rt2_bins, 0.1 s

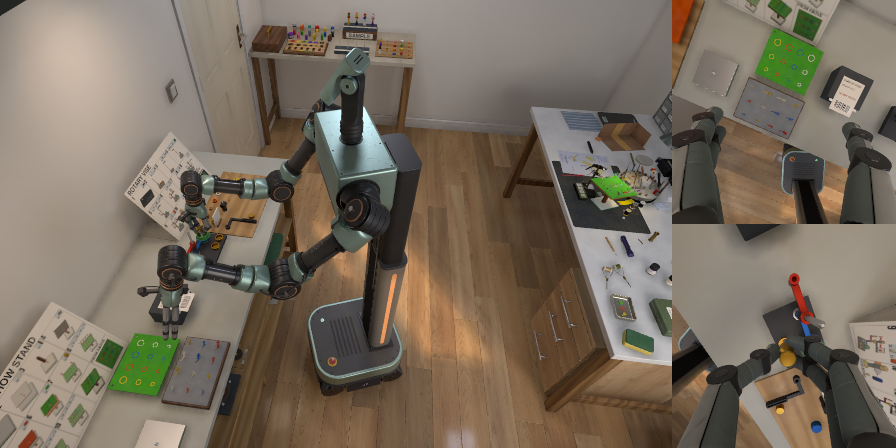R 596 -195 186, 11 4 -99, 75 -66 6, 5, tips 0 -11 145, 12 11 146, -12 9 146. L 655 238 324, 29 0 -96, 0 -100 0, 126, tips 0 75 145, 12 -74 147, -12 -74 147. Base. Camera 324 923 1384, -16 -64 -75, -97 24 0

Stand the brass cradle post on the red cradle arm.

0 142 139 126 127 129 137 255 128 128 128 128 128 128 128 128 128 128 128 128 128 128 128 0 128 128 128 128 128 128 128 128 128 128 128 128
